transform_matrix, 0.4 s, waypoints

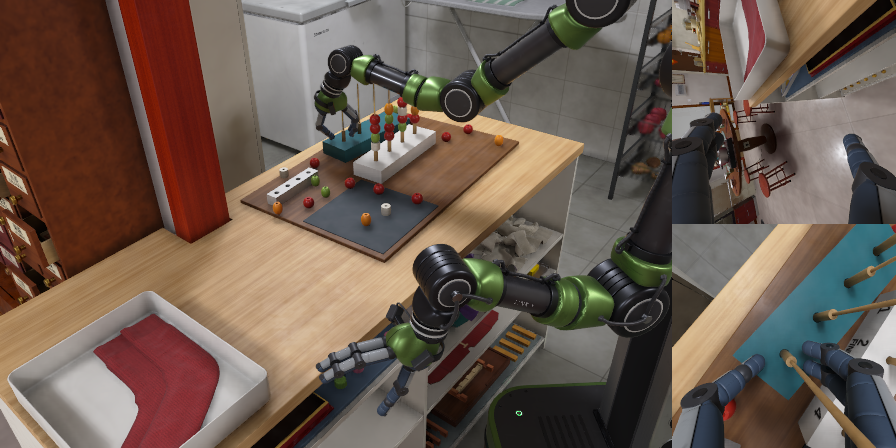R 611 -620 79, -20 -24 -95, -98 -3 21, 40, tips 0 -29 145, 12 28 147, -12 28 146. L 593 352 103, 78 20 -60, -58 -15 -80, 126, tips 0 75 145, 12 -74 147, -12 -74 147. Base. Camera 581 1011 861, 3 -83 -56, -100 0 -6
right matrix: 0.084 -0.977 -0.197 0.611 -0.970 -0.034 -0.242 -0.620 0.229 0.211 -0.950 0.079; gripper: 0.040; thumb: 0.000 -0.029 0.145; index: 0.012 0.028 0.147; middle: -0.012 0.028 0.146
left matrix: 0.247 -0.578 0.777 0.593 -0.969 -0.149 0.197 0.352 0.002 -0.802 -0.597 0.103; gripper: 0.126; thumb: 0.000 0.075 0.145; index: 0.012 -0.074 0.147; middle: -0.012 -0.074 0.147
base: 0.000 0.000 0.000

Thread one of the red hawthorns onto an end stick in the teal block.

right matrix: 0.084 -0.977 -0.197 0.608 -0.970 -0.034 -0.242 -0.599 0.229 0.212 -0.950 0.088; gripper: 0.041; thumb: 0.000 -0.030 0.145
left matrix: 0.247 -0.578 0.778 0.593 -0.969 -0.150 0.197 0.352 0.003 -0.802 -0.597 0.103
